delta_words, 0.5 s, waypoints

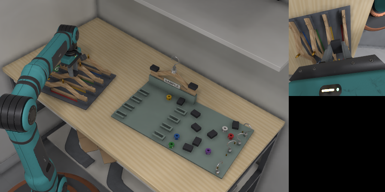R -314 1224 1426, 1 100 0, -41 0 -91, 29. Camera 1376, 2 69 72, 100 -3 0

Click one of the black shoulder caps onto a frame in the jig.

R left 151 down 25 away 35 cw 3 close 29
